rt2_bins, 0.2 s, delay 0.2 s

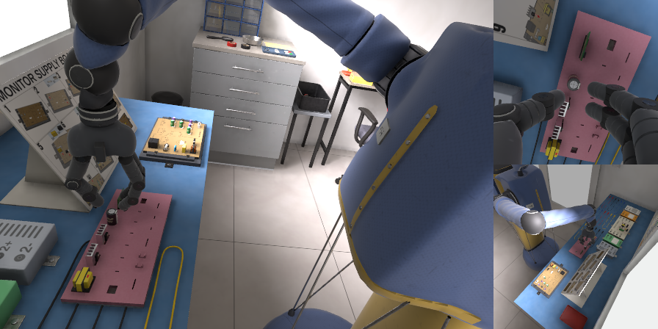R 684 107 91, -3 -3 -100, -93 -37 4, 28, tips 0 -26 177, 15 25 178, -15 24 178. Camera 427 577 531, 0 -84 -53, -98 -11 17

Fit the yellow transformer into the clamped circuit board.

0 123 164 127 128 129 96 208 128 128 128 128 128 128 128 128 128
